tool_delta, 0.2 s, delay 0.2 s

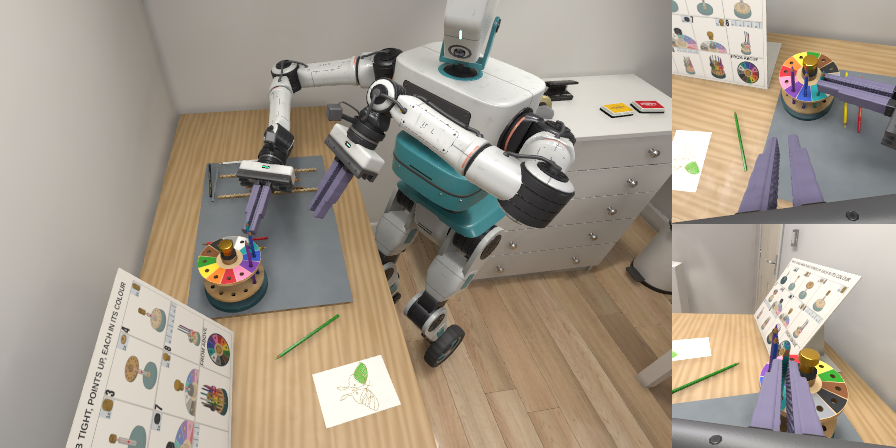R -181 632 606, -18 30 -94, -98 0 19, 6. L -27 554 589, -49 83 -27, -48 0 87, 13. Base. Camera 1640, 1 71 70, 100 -2 0

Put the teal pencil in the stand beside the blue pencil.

R499500500500500500515 L500500500500500500500 B500500500
